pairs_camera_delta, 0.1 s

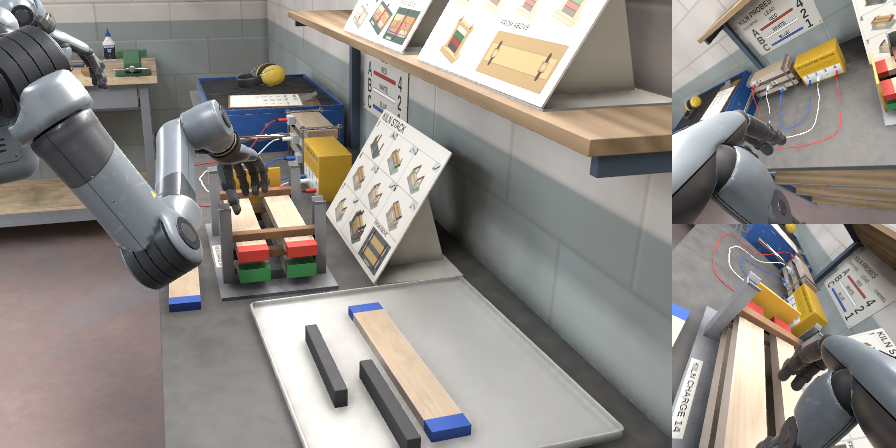R -189 -53 1454, 18 89 42, 22 -45 86, 65, tips 17 6 124, 27 87 125, 6 88 124, -16 88 121. L -586 -315 1631, 0 93 36, -67 26 -69, 96, tips 17 13 122, 29 -106 123, 6 -107 125, -18 -107 121. Camera 625, 0 -93 -36

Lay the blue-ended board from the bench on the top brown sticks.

R: position x=-20 y=+3 z=+8 rotation rx=-0.1 ry=+7.6 rz=+4.7 grip=+1 thumb thumb_x=+0 thumb_y=+0 thumb_z=+0 index index_x=+0 index_y=+0 index_z=+0 middle middle_x=+0 middle_y=+0 middle_z=+0 ring ring_x=+0 ring_y=-1 ring_z=+0 | L: position x=+0 y=+0 z=+0
